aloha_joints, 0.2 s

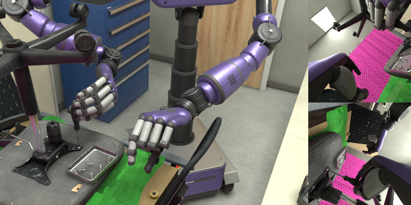R joints 3 75 -55 135 -47 -86 32, 539 -650 906, 46 -86 -20, 89 46 6, 26, tips 25 56 218, 37 107 219, 7 109 219, -21 102 213, -48 106 191. L joints 59 -15 -93 49 119 19 -68, 811 -475 846, 55 -51 -66, -27 64 -72, 45, tips 27 -33 218, 27 -132 220, 11 -76 130, -17 -71 116, -37 -68 104. Torso joints 507. Camera 1647 -705 1605, -81 26 -52, 29 96 2
[1.030, -0.268, -1.616, 0.849, 2.083, 0.331, -1.191, 0.27, 0.027, -0.033, 0.218, 0.027, -0.132, 0.220, 0.011, -0.076, 0.130, -0.017, -0.071, 0.116, -0.037, -0.068, 0.104, 0.046, 1.315, -0.964, 2.353, -0.819, -1.501, 0.561, 0.15, 0.025, 0.056, 0.218, 0.037, 0.107, 0.219, 0.007, 0.109, 0.219, -0.021, 0.102, 0.213, -0.048, 0.106, 0.191, 0.507]

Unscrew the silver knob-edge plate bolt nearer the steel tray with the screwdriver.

[1.029, -0.268, -1.616, 0.849, 2.081, 0.331, -1.189, 0.27, 0.027, -0.033, 0.218, 0.026, -0.131, 0.220, 0.011, -0.076, 0.129, -0.018, -0.071, 0.115, -0.037, -0.068, 0.104, -0.005, 1.455, -0.992, 2.347, -0.915, -1.347, 0.721, 0.07, 0.028, 0.084, 0.209, 0.036, 0.090, 0.214, 0.008, 0.099, 0.215, -0.021, 0.102, 0.213, -0.048, 0.106, 0.191, 0.507]
